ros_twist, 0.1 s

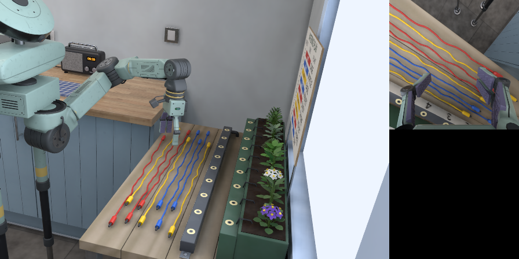R 628 114 81, -3 -2 -100, -52 86 0, 95. Base. Camera 849 -1045 628, -11 91 -40, 98 16 10

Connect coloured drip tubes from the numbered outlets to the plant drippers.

twist: {linear: {x: 0.216, y: 0.190, z: 0.003}, angular: {x: 0.00, y: -0.02, z: 1.53}}
gripper: {position: 0.060}
cmd_vel: {linear: {x: 0.000, y: 0.000}, angular: {z: 0.00}}
